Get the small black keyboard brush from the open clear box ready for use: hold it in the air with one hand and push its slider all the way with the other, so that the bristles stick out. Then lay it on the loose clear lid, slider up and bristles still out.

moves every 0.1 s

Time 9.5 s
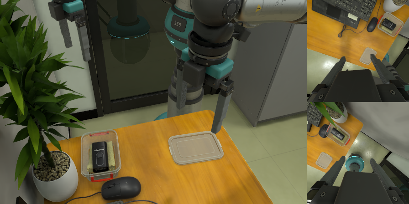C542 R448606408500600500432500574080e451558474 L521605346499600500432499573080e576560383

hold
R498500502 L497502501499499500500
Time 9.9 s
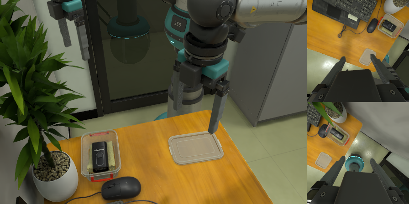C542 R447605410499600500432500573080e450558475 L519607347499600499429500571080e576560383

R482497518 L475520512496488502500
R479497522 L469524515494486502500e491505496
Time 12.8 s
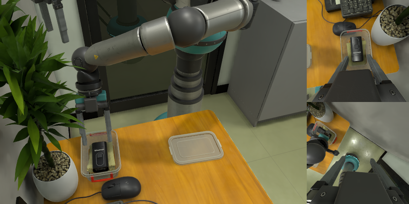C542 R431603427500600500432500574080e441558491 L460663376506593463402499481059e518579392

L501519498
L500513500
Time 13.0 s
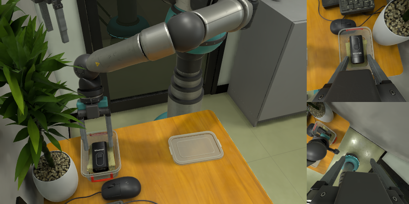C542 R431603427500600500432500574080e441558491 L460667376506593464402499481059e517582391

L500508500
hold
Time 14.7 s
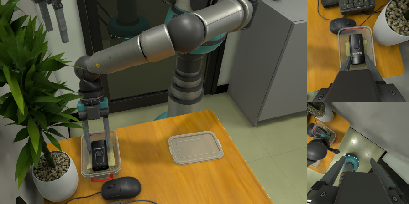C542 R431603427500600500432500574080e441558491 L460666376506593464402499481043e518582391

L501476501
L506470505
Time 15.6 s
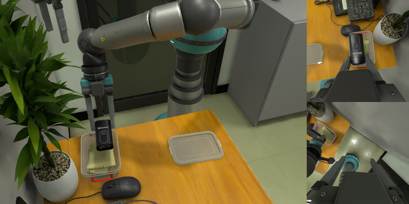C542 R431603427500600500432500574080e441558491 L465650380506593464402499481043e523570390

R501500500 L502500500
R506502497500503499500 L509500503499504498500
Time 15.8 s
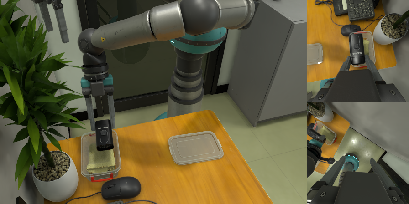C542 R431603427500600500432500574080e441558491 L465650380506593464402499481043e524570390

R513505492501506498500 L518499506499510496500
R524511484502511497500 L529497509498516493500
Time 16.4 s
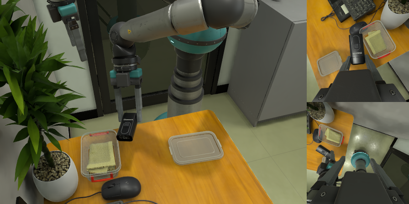C542 R449611415509600503458501591080e446559480 L486649387506590456403516519043e536564386

R541518472502520494500 L542497514498521488500
R540519472502521494500 L541497513498521488500
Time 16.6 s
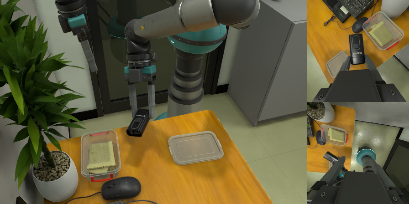C542 R456614410513599504468500595080e449561474 L493648389506589454407522531043e541561385

R540518471502520494500 L537497512498519490500e520500494
R539518470503520493500 L528498509498515493500e516503494
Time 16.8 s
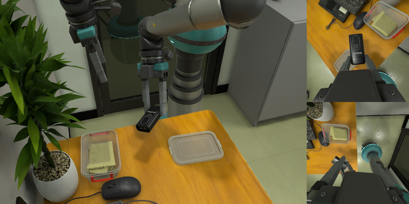C542 R464618404517598503483500599080e452563468 L502647392506587452416530544043e545561384

R537519469503520494500 L518499506499509495500
R535519468502520494500 L508499503499504497500
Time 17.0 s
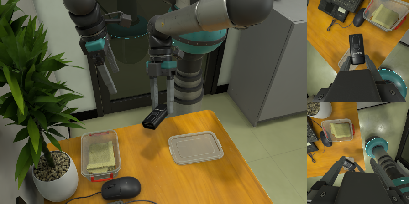C542 R475623396524597502502497600080e456566462 L508647393505587450423535553043e547561383

R535518468502520494500
R535518469502521494500
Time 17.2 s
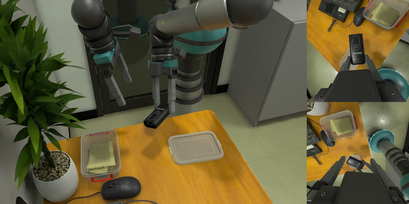C542 R482627389528596500516495599080e461570456 L509647394505586450424536553043e547561383

R535519473503522494500
R529518487503521494500
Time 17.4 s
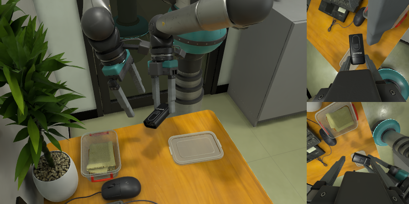C542 R488630384531595498528493596080e466574452 L509647394506586450424536553043e547561383

R522516500502519494500e491498506
R513510506501514495500
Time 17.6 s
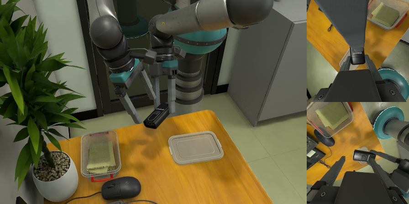C542 R495635383536593494545488589080e465574453 L509647394505586450424536553043e547561383

R507505505501508497500
R503502502500503499500
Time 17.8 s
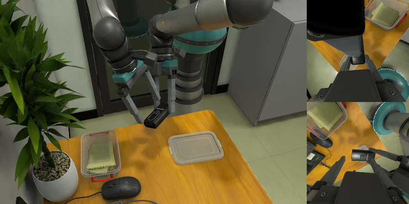C542 R497636384537592492550487585080e463573454 L509647394506586450423536553043e547561383

hold
R500500501500500500500 L500500500
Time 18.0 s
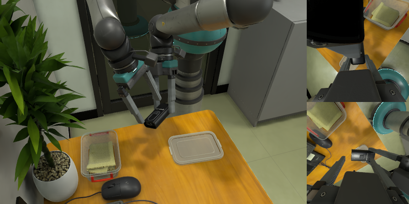C542 R497636384537592492551487585080e462573454 L509647394506586450423536553043e547561383

hold
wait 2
R500504498
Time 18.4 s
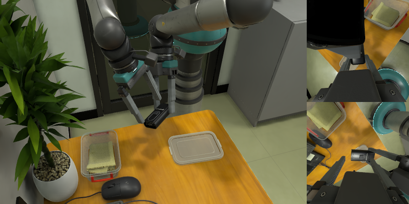C542 R497636384537592492551487585080e462573454 L509647394506586450423536553043e547561383

R500509495500501500500
R500514493
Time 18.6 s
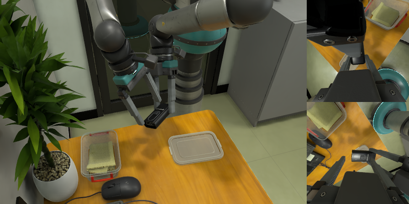C542 R497638383538592492551487585080e463574454 L509647394506586450423536553043e547561383

R501515492
R500513493
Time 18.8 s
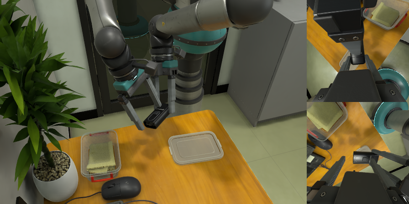C542 R497642381537592492552486585080e464577452 L509647394506586450423536553043e547561383

R499508493
R497504493
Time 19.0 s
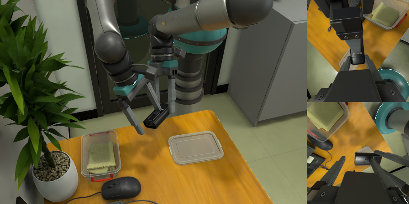C542 R497643380538592492551486585080e465579451 L509647394506586450423536553043e547561383

R496501492
R494501490
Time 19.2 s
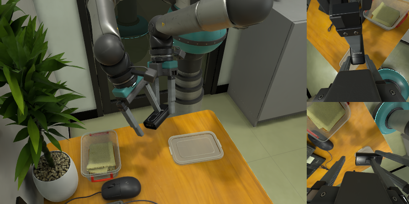C542 R496644379538592492551486585080e467580450 L509647393506586450423536553043e547561383

R494501491
R494501490499501500500
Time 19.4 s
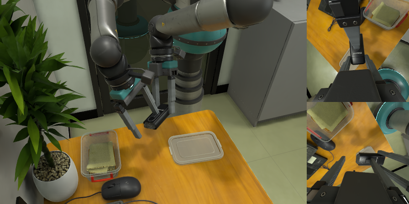C542 R495644377538592493551486585080e469582448 L509647393506586450423536553043e547561383

R495501492
R496501493
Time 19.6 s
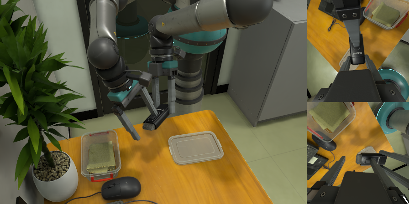C542 R494644376539592493551485585080e471583447 L509647393506586450423536553043e547561383

R496501494
R498501496
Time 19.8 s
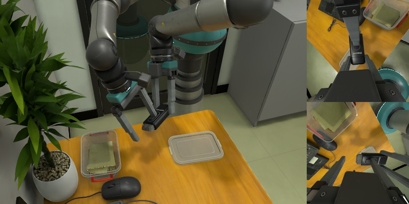C542 R494644375539592493551485585080e472584446 L508647393506586450423536553043e547561383

hold
R499501499
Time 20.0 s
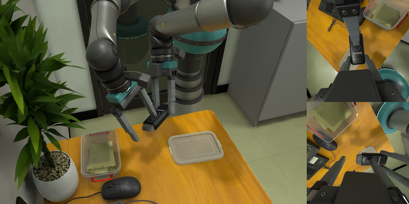C542 R494644375539592493551485585080e472584446 L508647393506586450423536553043e547561383

R501500502
R502499504
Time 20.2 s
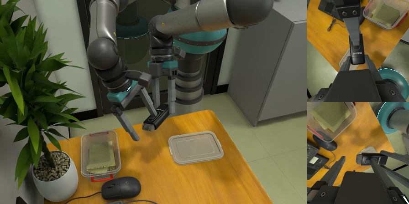C542 R494644376538592492552486584080e471583447 L509647394506586450424536553043e547561383

R503497506
R501491507
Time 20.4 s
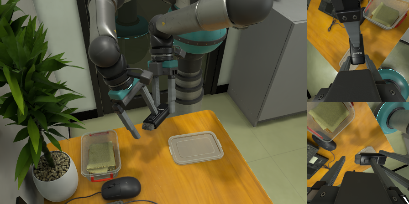C542 R495643377538592492552486584080e469582448 L509647394505586450423536553043e547561383

R497485506
R496485504
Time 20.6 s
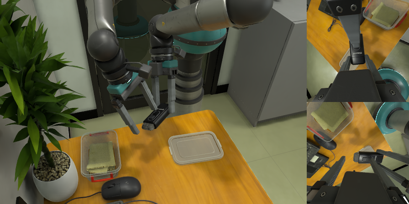C542 R494639378538592492552486584080e467579450 L509647394505586450423536553043e547561383

R497489503
hold
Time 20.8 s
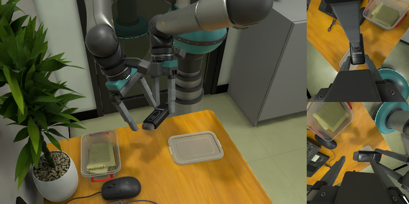C542 R493637379538592492552486584080e466578451 L509647394505586450423536553043e547561383

hold
R500500500
hold
R500499501 L500500499
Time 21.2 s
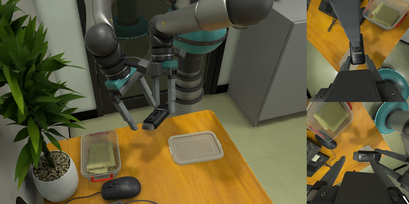C542 R493637379538592492552486584080e466578451 L509647394506586450423536553043e547561383

R495494504500498501500 L501502494501503501500
R488488508499496501500 L503505486503507502500e528514489
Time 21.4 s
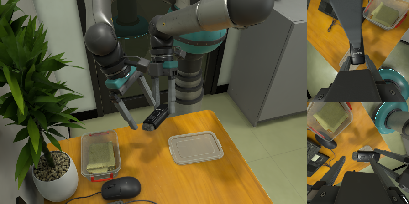C542 R493637379538592492552486585080e465577451 L509647393505586450424536554043e549562383

R480484515499492502500 L507510475505513504500e554526484
R473483521499489503500 L511515467507518505500
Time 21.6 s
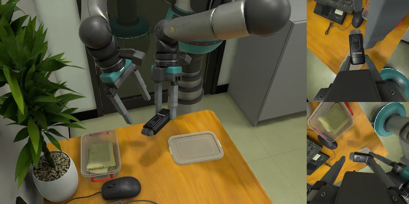C542 R488633382537593493547488588080e463575454 L510649388497589454429531563043e560567379

R473485522498488504500 L519517471507520505500
R475487520498489504500 L525516481507521505500
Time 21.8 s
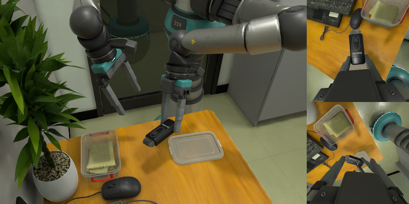C542 R482630387535594495539491592080e459572457 L513653381487591460437524574043e578574378

R479491517499491503500 L529517491507520505500
R486494511500494502500e495493508 L530518498507518504500
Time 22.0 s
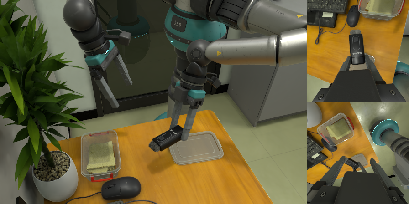C542 R478627391533594496533492594080e456570460 L519656379477592468449517584043e596584382

R491496508500496501500 L531519503507517504500e562555540
R495498504 L533520508506516504500e555548549
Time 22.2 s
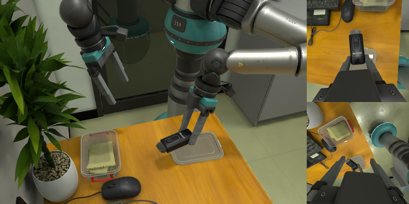C542 R476626393532595497530493595080e455569462 L525660380470592476459510591043e609596391

R498499501500499500500 L536521511505515503500e547531552
R500500500 L534521513505514503500e535513547
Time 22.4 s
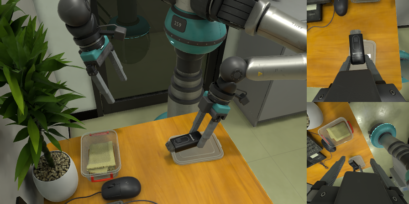C542 R475626393532595497529493595080e455569462 L532664382465592483469506595043e620603402

L531521512505513503500e526503540
L522520509503509501500e514498523
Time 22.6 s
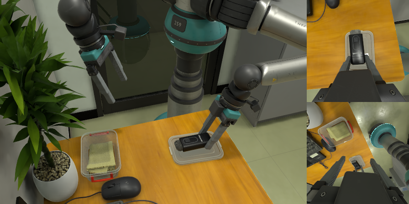C542 R475626393532595498529493596080e455569462 L539669384461592490478501598043e626604411

L511518505502505500500e504493505
L504513502e500494498
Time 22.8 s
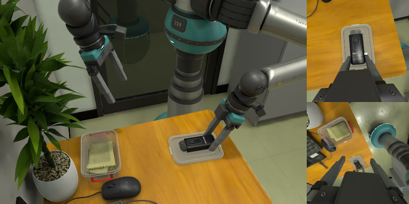C542 R475626393532595498529493595080e455569462 L541673385460592493482500598043e627603413

L500507500e499498497
L501506500500500499500e498500497
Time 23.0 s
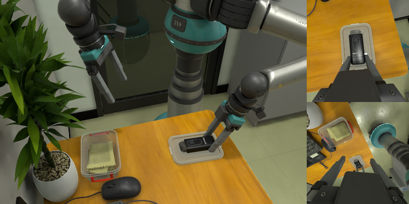C542 R475626393532595497529493595080e455569462 L541673385460591493483500598043e627602412

Le499499498
hold
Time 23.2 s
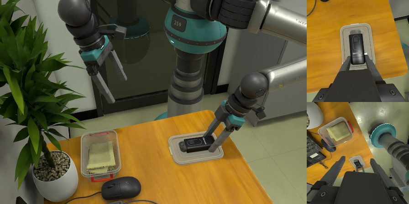C542 R475626393532595497529493595080e455569462 L541673385460591493483500599043e627602412

hold
hold
hold
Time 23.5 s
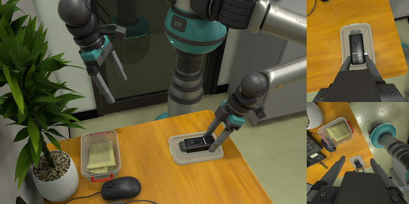C542 R475626393532595497529493595080e455569462 L541673385460591493483500599043e627602412

hold
R500500498
hold
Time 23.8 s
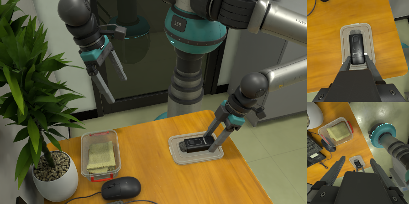C542 R475626393532595497529493595080e455569462 L541673385460591493483500599043e627602412

hold
hold
L501504500
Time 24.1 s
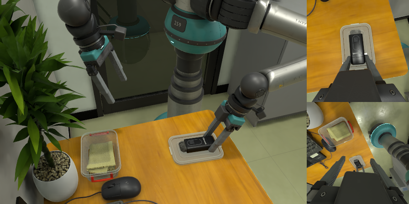C542 R475626393532595497529493595080e455569461 L541673385460591493483500599043e627602412

L501502500500500500513
hold
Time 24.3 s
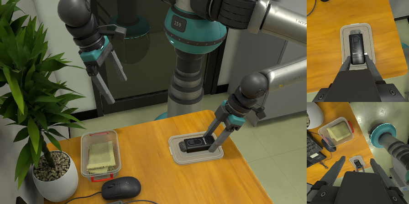C542 R475626393532595498529493595080e455569461 L541673385460591494483499599047e627602412

L500500500
hold
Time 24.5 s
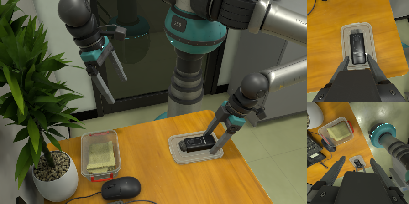C542 R475626393532595498529493595080e455569461 L542673386460591493483500599056e627602413

L500499500
L500492500
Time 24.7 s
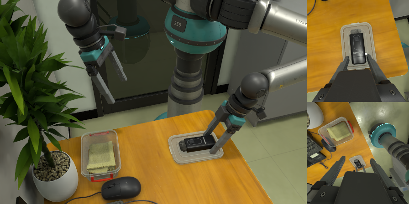C542 R475626393532595498529493595080e455569461 L542673386460591493483500599056e627602413

L500483500
L502471501
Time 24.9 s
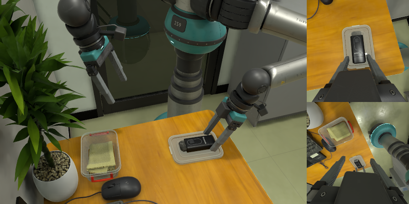C542 R475626393532595498529493595080e455569461 L542668386460591493483500599056e628602414

L504460501e505502511
L505456501e504505510
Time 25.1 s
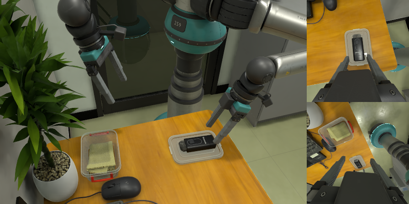C542 R475626393532595498529493595080e455569461 L543659386460591493483500599056e629602416

L505457501e502505506
L505467501
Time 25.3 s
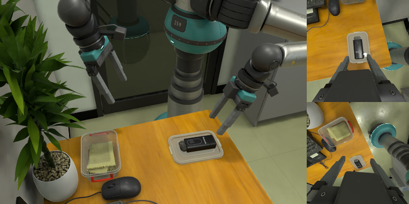C542 R475626393532595498529493595080e455569461 L544650386460591493483500599056e629603418

L503480501
L501491500
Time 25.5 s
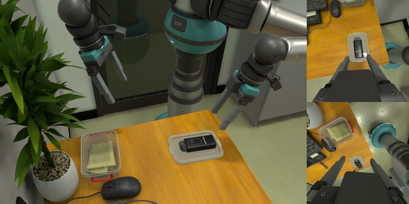C542 R475626393532595498529493595080e455569461 L545647386460591493483500599056e629603418

L500497499500499500500
hold
